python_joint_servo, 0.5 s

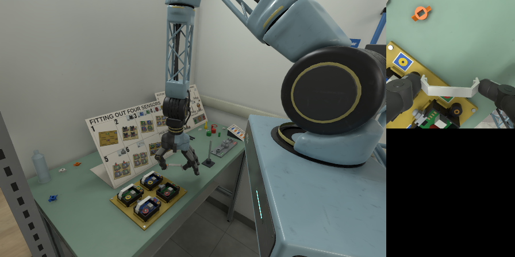R joints 40 50 2 131 53 -6 76, 406 -296 75, 0 -7 -100, -98 -20 2, 68, tips 0 -48 175, 30 99 175, 0 44 175, -30 95 176. Torso joints 743. Base. Camera 250 362 584, 12 -89 -43, -98 -17 8
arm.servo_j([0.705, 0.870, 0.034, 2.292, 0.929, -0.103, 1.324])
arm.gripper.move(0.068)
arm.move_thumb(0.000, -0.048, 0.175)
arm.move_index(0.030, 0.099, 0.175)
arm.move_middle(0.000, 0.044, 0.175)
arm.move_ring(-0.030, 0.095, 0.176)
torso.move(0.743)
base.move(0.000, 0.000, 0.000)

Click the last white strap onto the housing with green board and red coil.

arm.servo_j([0.760, 0.910, 0.237, 2.482, 0.419, -0.486, 1.136])
arm.gripper.move(0.053)
arm.move_thumb(0.000, -0.039, 0.174)
arm.move_middle(0.000, 0.033, 0.173)
arm.move_ring(-0.030, 0.094, 0.177)
